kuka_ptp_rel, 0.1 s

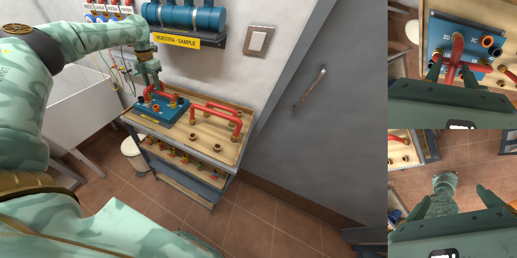R joints 147 49 -90 117 -94 134 -155, 319 -199 352, 0 0 -100, 0 -100 0, 110. L joints 118 50 -116 63 139 -103 38, 581 438 131, 1 -1 -100, -7 -100 1, 48. Torso joints 292. Camera 156 33 446, 61 28 -74, 42 -91 0

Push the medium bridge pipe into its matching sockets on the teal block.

L: PTP_REL {A1 0.61, A2 -0.08, A3 0.02, A4 -0.12, A5 0.54, A6 -0.87, A7 0.36}
